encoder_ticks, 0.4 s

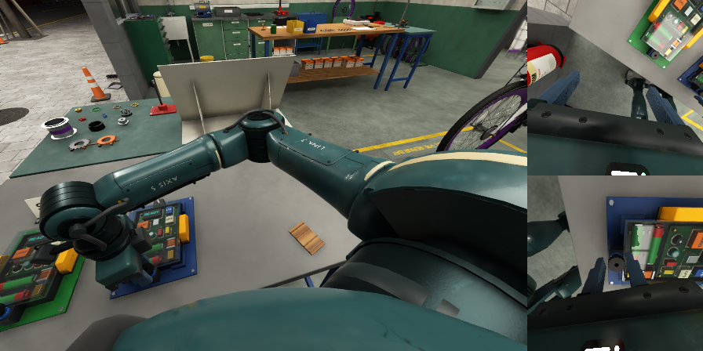R joints 80 6 -91 98 -99 90 8, 366 58 59, 0 -1 -100, 99 -11 0, 33. L joints -24 119 26 97 116 -85 19, 421 416 237, 0 0 -100, 0 -100 0, 110. Torso joints 398. Base. Head -37 44. Camera 95 -49 479, 58 -43 -69, -60 -80 0
2964,2117,1018,3160,917,3073,2138,33,1773,3405,2341,3154,3370,1075,2261,110,398,0,0,2048,1631,2549

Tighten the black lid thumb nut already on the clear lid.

2981,2117,1001,3156,935,3055,1726,0,1772,3405,2341,3153,3370,1076,2260,110,398,0,0,2048,1631,2548
